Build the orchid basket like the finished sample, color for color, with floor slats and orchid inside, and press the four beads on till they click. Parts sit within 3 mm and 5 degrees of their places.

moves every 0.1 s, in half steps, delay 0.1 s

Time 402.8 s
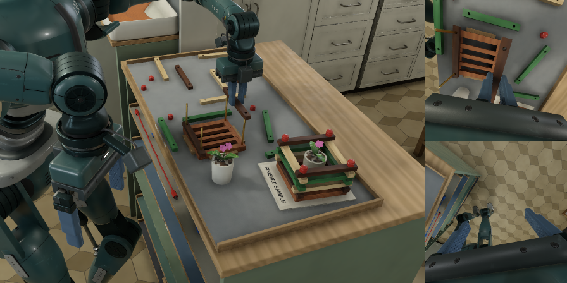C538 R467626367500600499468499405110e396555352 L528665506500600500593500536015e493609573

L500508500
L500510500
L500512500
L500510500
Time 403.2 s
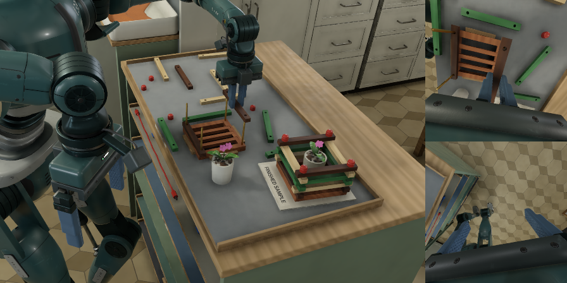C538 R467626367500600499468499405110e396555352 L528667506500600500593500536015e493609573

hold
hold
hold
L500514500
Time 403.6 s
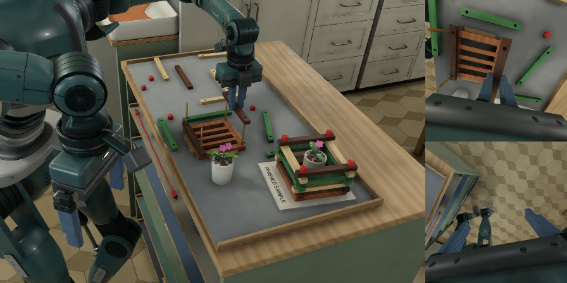C538 R467626367500600499468499405110e396555352 L528668506500600500593500536015e493610573

L500530500
L500542500
L500548500e501510498
L500550500e501510498
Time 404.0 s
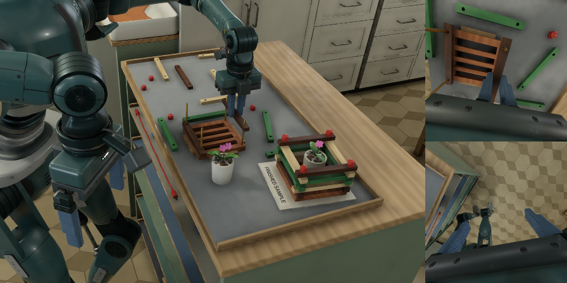C538 R467626367500600499468499405110e396555352 L528677506500600500593500536015e493612573

L500548500e501512496
L500544500e501512496
L501536498
L500524500
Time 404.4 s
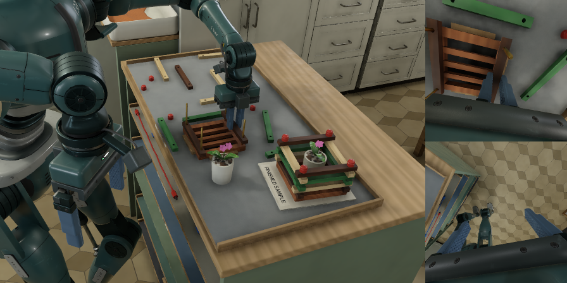C538 R467626367500600499468499405110e396555352 L528685506500600500593500536015e494614572

L500512500
hold
hold
L500500500500500500511
hold
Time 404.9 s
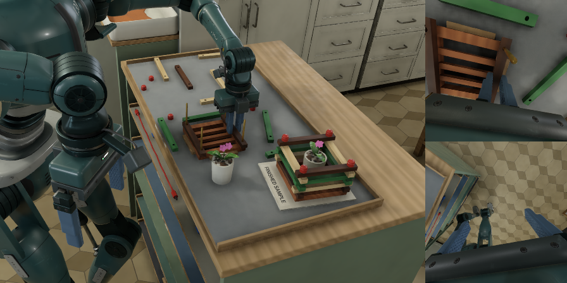C538 R467626367500600499468499405110e396555352 L528688506500600500593500536015e494615571

hold
hold
L500498500
L500490500
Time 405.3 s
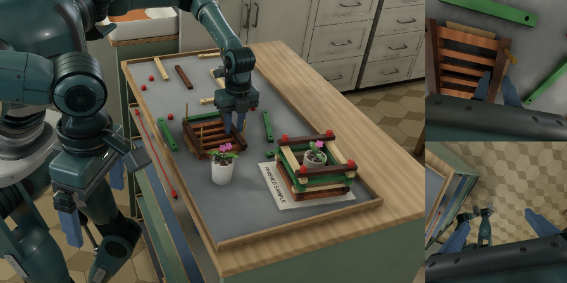C538 R467626367500600499468499405110e396555352 L528688506500600500593500536026e494615571

L500478500
L500458500
L499442502
L499436514500496500500
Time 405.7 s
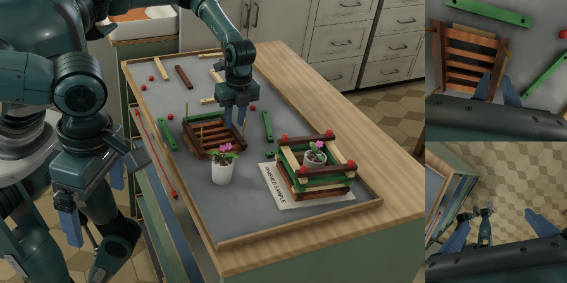C538 R467626367500600499468499405110e396555352 L528679506500600500593500536026e493612573

L497434531500490500505
L495436556500480500500
L495442580500472500500
L494458592500468500500
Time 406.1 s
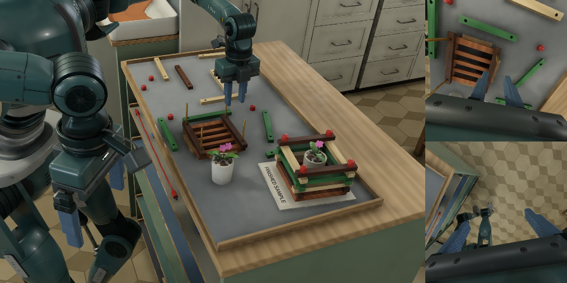C538 R467626367500600499468499405110e396555352 L527667515500600500589500545031e488609578

L493476596500466500500
L493490596500466500500
L493498596500466500500
L493500596502466501500
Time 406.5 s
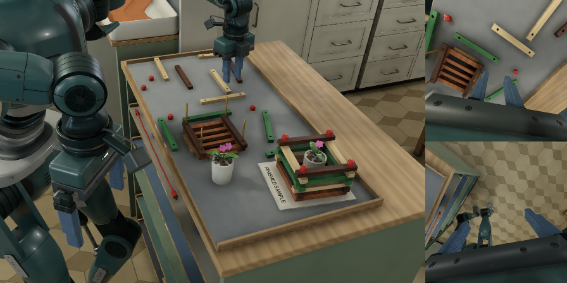C538 R467626367500600499468499405110e396555352 L526662539501600500573500569031e470604591

L493500596502466501500
L493500596500466500500
L493500596500466500500
L493500596500468500500
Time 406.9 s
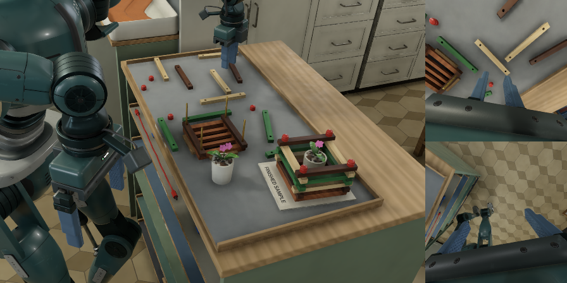C538 R467626367500600499468499405110e396555352 L524662559500600500553500585031e458602596

L495502597500468500500e456496513
L493502594500466500500e464504510
L493506596502466501500
L493516596502466501500
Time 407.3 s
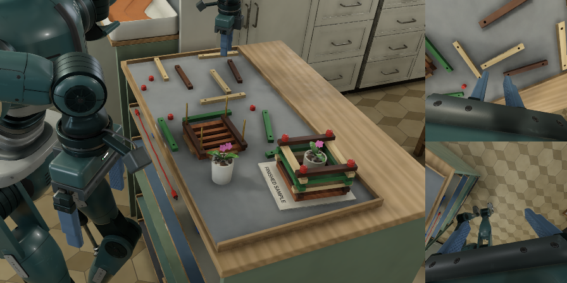C538 R467626367500600499468499405110e396555352 L523663580500600500530500595031e450601598

L493530596500466500500
L493544596500466500500
L493554596500466500500
L493558596503468499500
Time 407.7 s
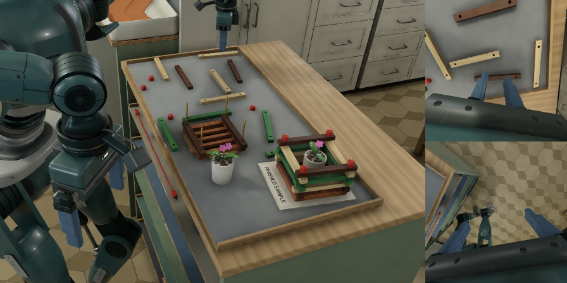C538 R467626367500600499468499405110e396555352 L522672601500600499504501600031e448600598

L493558594503468499500
L494554592500468500500
L496548588500470500500
L497534568503476499500
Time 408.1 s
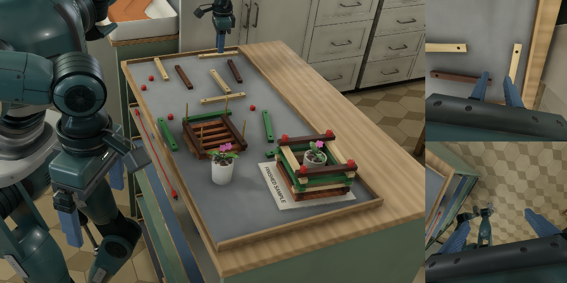C538 R467626367500600499468499405110e396555352 L520684621500600499480501598031e455602597

L497520542503484499500
L498508521
hold
hold
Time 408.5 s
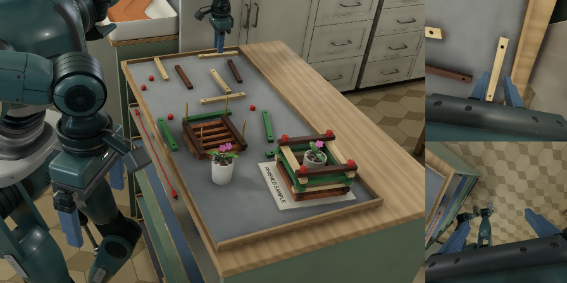C538 R467626367500600499468499405110e396555352 L520686627500600500473500596031e457603596

hold
L501520498500498500500
L501536496
L501530496
L501514498
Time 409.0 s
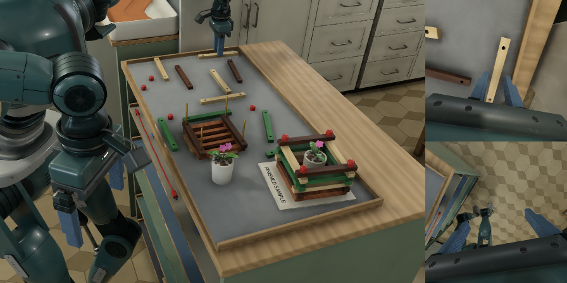C538 R467626367500600499468499405110e396555352 L520691627500600500473500596031e460604595

hold
hold
L500500500500500500469
hold
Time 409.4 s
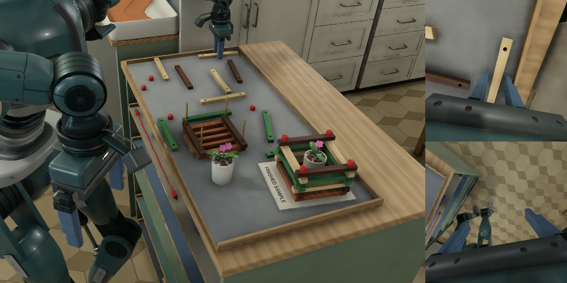C538 R467626367500600499468499405110e396555352 L520692627500600500473500596031e460604595

hold
hold
hold
hold
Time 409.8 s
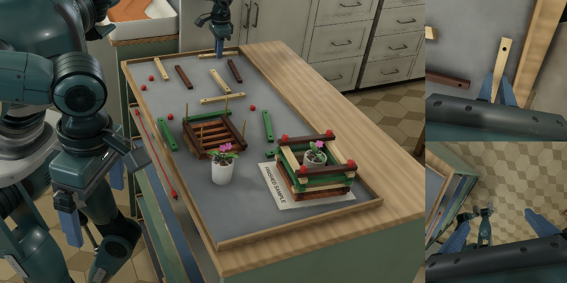C538 R467626367500600499468499405110e396555352 L520692627500600500473500596015e460604595

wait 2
L501490498
L500478489
L499462470
L499448448
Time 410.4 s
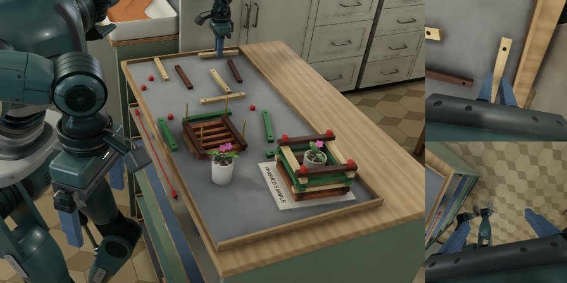C538 R467626367500600499468499405110e396555352 L520689625500600500473500596015e458603595

L500438427500498500500e450490513
L501436415e456496509
L501436408497498501500
L500438408
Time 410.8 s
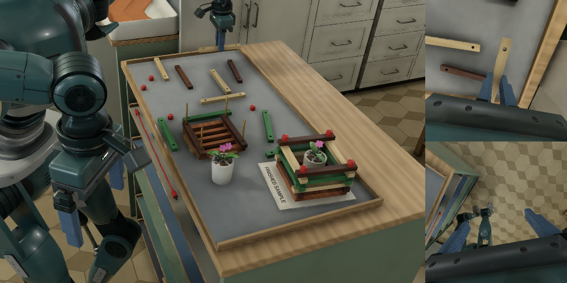C538 R467626367500600499468499405110e396555352 L520674606500600500472500596015e447601598

L500440408
L500448408500498500500
L500464408
L501482408497498501500
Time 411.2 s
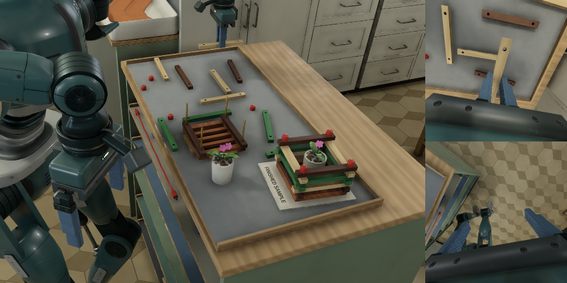C538 R467626367500600499468499405110e396555352 L520663586501600501470499596015e445599598

L501494408
L501500408
L501500408500498500500
L500502408
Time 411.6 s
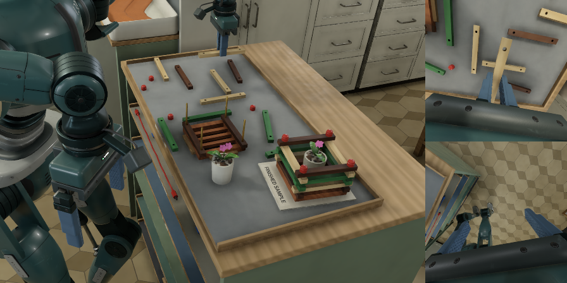C538 R467626367500600499468499405110e396555352 L520662566500600500469500595015e451600597

L500502408
L501500408
L501500408500498500500
L501500408
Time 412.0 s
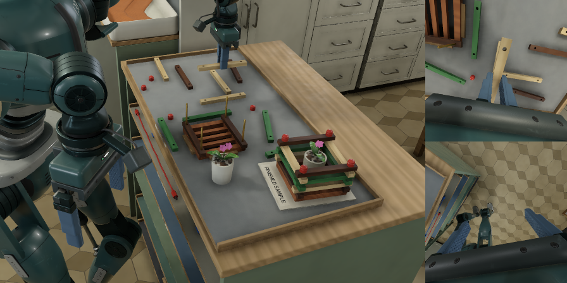C538 R467626367500600499468499405110e396555352 L520662549500600500469500595015e459602595

L501500408498498499500
L500500408
L499500409e567510466
L501500410500498500500e570504459
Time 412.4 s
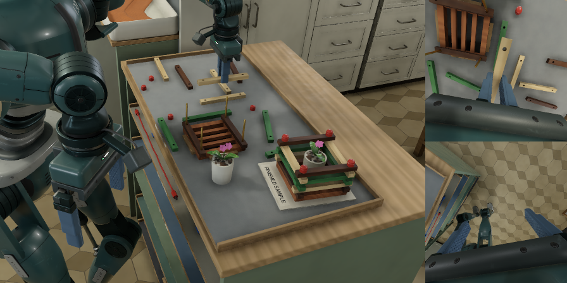C538 R467626367500600499468499405110e396555352 L519662529500600500467500595015e472605590

L502500406e570508452
L500500408e568510447
L500500408499498502500
L501500410
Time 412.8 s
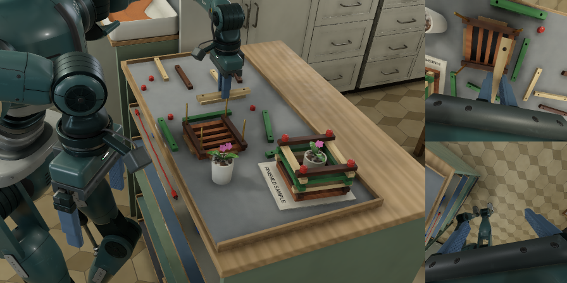C538 R467626367500600499468499405110e396555352 L519662506500600500466500594015e491607576

L500506412
L500510418498498499500
L501514438
L500514461
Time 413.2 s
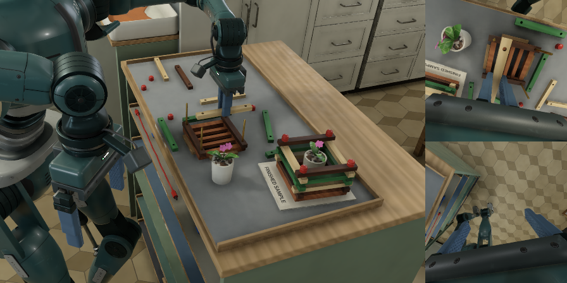C538 R467626367500600499468499405110e396555352 L519663490500600500465500594015e500609565

L500508483
L500502496
L500500500
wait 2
L500504500
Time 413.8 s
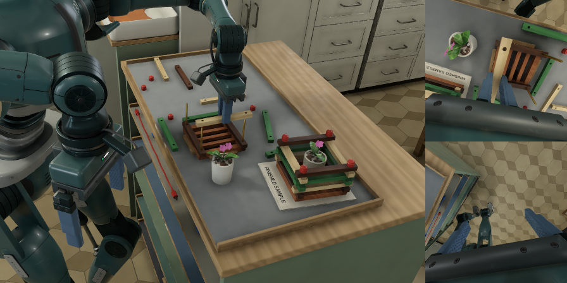C538 R467626367500600499468499405110e396555352 L519665487500600500465500594015e502610561

L500510500
L500512500
L499510502
L499510502
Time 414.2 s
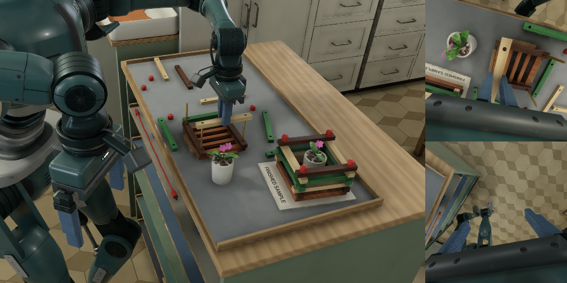C538 R467626367500600499468499405110e396555352 L519667487500600500465500594015e502611561

L500512500
L500510500
L500504500
hold
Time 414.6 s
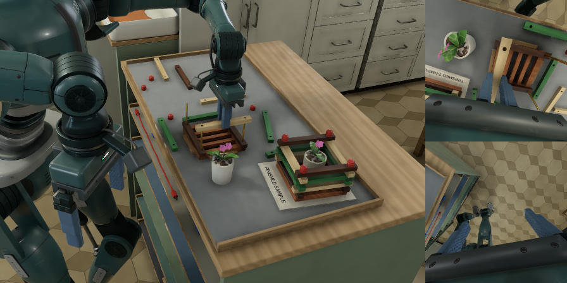C538 R467626367500600499468499405110e396555352 L519669487500600500465500594015e502612561

hold
L500516500
L500536500
L500550500
L500556500
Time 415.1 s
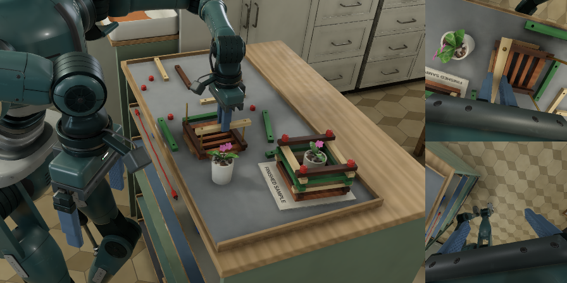C538 R467626367500600499468499405110e396555352 L519673487500600500465500594015e502614561

L500552500e500514494
L500544500
L500528500
L500514500
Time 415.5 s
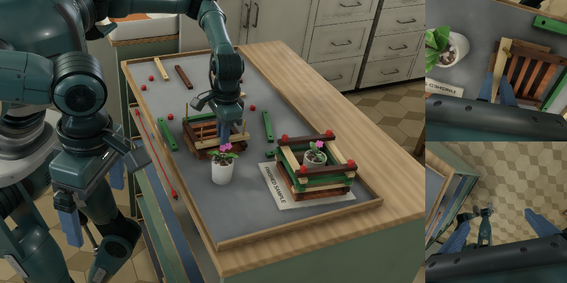C538 R467626367500600499468499405110e396555352 L519683487500600500465500594015e502617560

hold
hold
hold
L500500500
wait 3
L500500500500500500511
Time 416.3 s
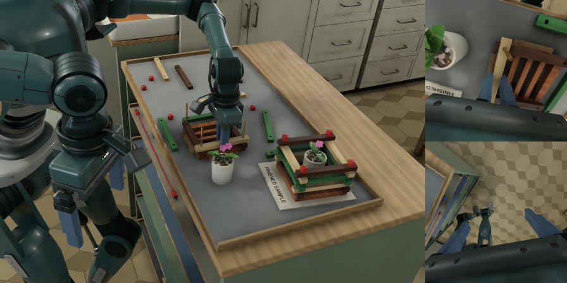C538 R467626367500600499468499405110e396555352 L519685487500600500465500594015e501618560

hold
hold
hold
L500496500
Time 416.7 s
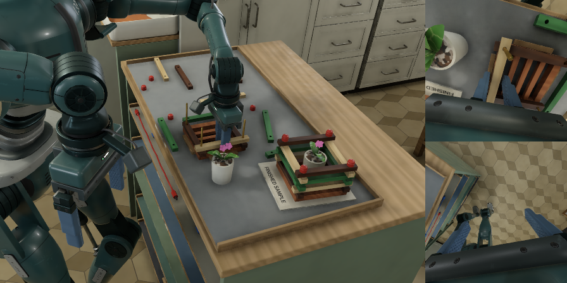C538 R467626367500600499468499405110e396555352 L519685487500600500465500594026e501618560

L502486501
L502468507
L500444522
L501430541
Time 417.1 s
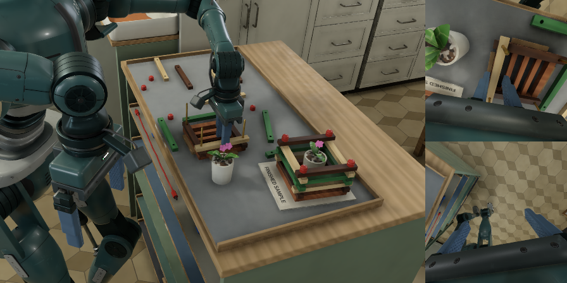C538 R467626367500600499468499405110e396555352 L519680488500600500465500594026e501616561

L502432565
L504444583500500500505
L502466593
L502484595
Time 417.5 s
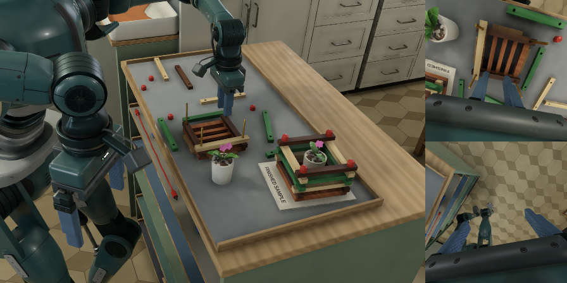C538 R467626367500600499468499405110e396555352 L520666506500600499465501594031e490609576

L504496594502500501500
L504500594
L503504596
L503510596
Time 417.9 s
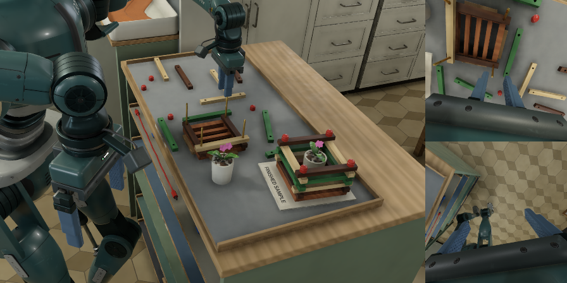C538 R467626367500600499468499405110e396555352 L521666526500600500465500594031e476606587

L503524596
L504540594
L503556587
L502564572
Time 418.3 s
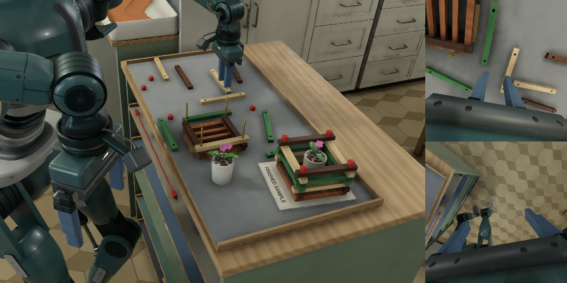C538 R467626367500600499468499405110e396555352 L522672544500600500465500594031e467604592

L502564550
L502554527
L501538509
L499520502
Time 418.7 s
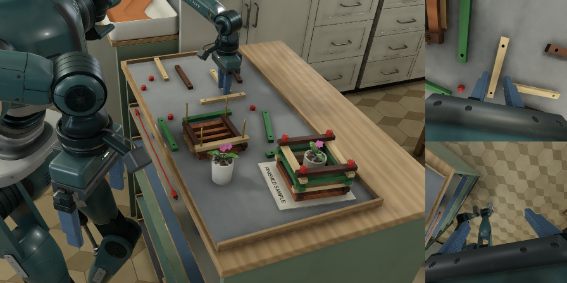C538 R467626367500600499468499405110e396555352 L522685553500600500465500594031e464604594

L500508500
hold
hold
L498518499
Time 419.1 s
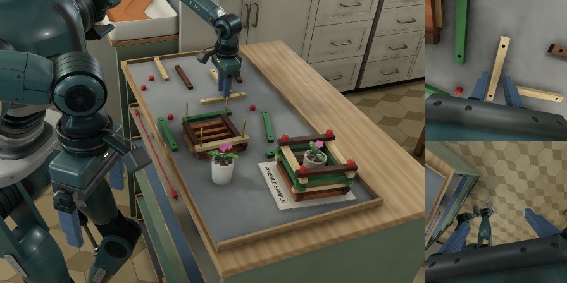C538 R467626367500600499468499405110e396555352 L522687553500600500465500594031e464604593

L496534499
L498528499
L501512498
hold
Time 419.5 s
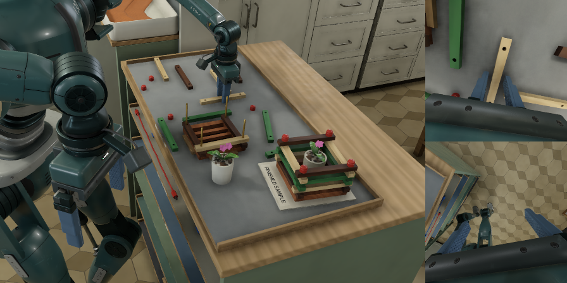C538 R467626367500600499468499405110e396555352 L522692553500600500465500594031e466605593

hold
L500500500500500500469
hold
hold
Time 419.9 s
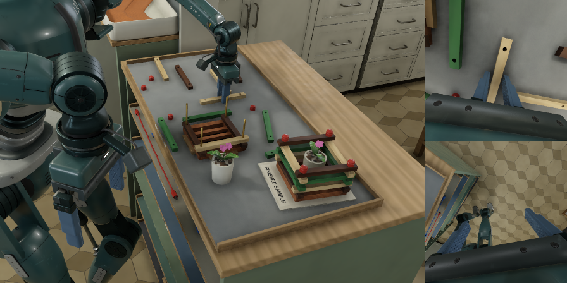C538 R467626367500600499468499405110e396555352 L522692553500600500465500594017e466605593

hold
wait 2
L500492500
L500482500
L497466492
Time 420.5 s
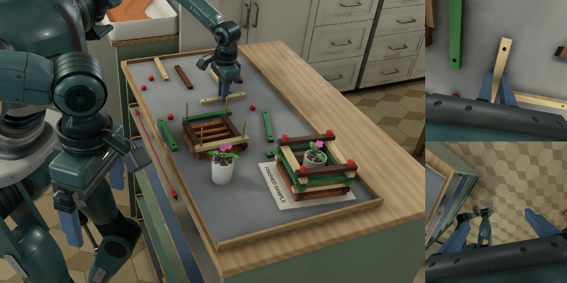C538 R467626367500600499468499405110e396555352 L522691553500600500465500594015e465605593

L495452481
L487442461
L480438441
L475436426
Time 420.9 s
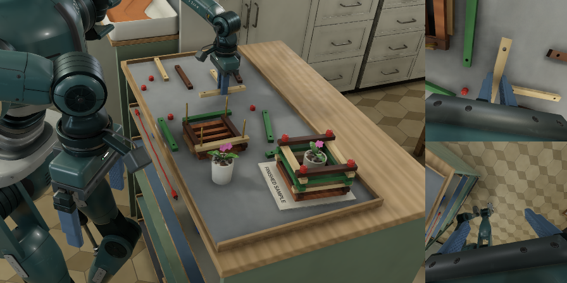C538 R467626367500600499468499405110e396555352 L520680547500600500465500594015e464604593

L472438416
L471448414
L471458414e547506478
L474472419e553504474
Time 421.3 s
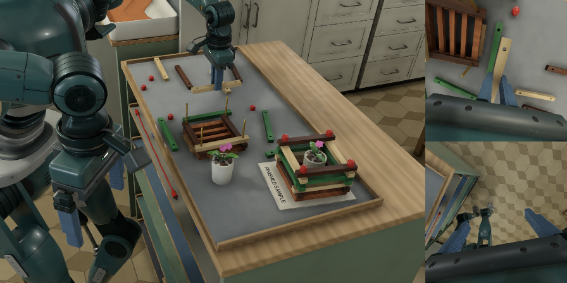C538 R467626367500600499468499405110e396555352 L514668532500600500465500594015e469605591

L477488427e552502471
L482496446e537508478
L489500468e523506485
L495502485
